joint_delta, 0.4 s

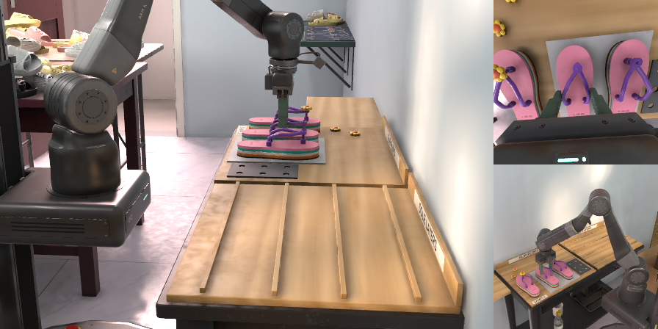R joints -43 38 86 0 55 43, 468 292 74, 0 0 -100, -1 -100 0, 54. Torso joints 333. Base. Camera 531 -1320 459, -9 95 -30, 100 9 -1

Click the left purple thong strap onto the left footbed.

R500501500499500501516 B500500500
